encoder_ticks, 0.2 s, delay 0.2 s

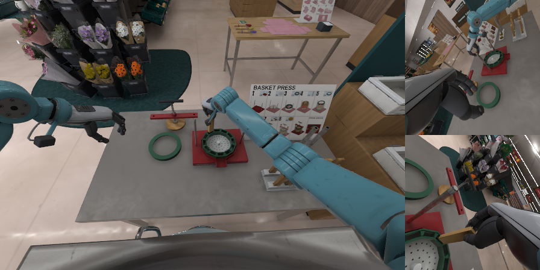R joints 48 7 -43 71 15 -63 5, 610 -73 187, 17 -20 -97, 86 51 4, 7, tips 16 36 124, 24 58 125, 7 59 125. L joints 27 58 -15 121 74 -77 -7, 416 271 312, 0 0 -100, -70 71 0, 35, tips 15 -22 124, 24 -72 125, 7 -72 125. Torso joints 407. Base. Head -3 53. Camera 112 -4 696, 60 -3 -80, -5 -100 0
2589,2129,1556,2856,2220,1328,2106,7,16,36,124,24,58,125,7,59,125,2350,2712,1872,3428,2889,1177,1968,35,15,-22,124,24,-72,125,7,-72,125,407,0,0,2048,2014,2650

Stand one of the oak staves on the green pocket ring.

2574,2131,1555,2859,2203,1348,2118,0,17,49,120,23,52,123,6,53,122,2350,2712,1872,3428,2889,1177,1968,35,15,-21,124,24,-72,125,6,-72,125,407,0,0,2048,2015,2650
